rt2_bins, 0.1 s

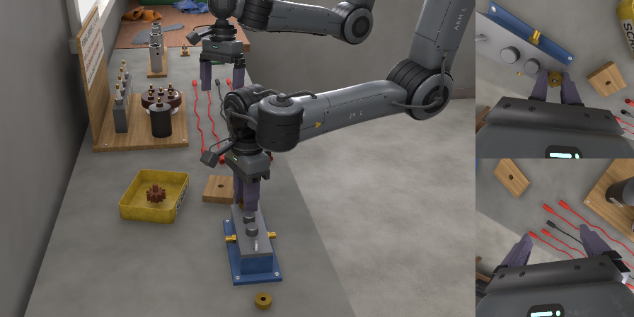R 459 -46 1030, 2 15 -99, 80 -60 -7, 94. L 390 290 922, 0 0 -100, 50 -86 0, 27. Base. Camera 385 1055 1465, 3 -87 -50, -100 -3 0

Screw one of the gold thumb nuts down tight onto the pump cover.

0 128 128 128 128 128 128 0 128 128 128 128 128 128 154 128 128 128
